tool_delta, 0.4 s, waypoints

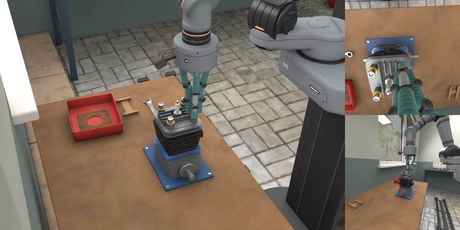R 53 655 879, 0 100 0, 88 0 -47, 12. Base. Camera 852, 0 61 80, 100 0 0

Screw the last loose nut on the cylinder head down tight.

R500500499500500500515 B500500500
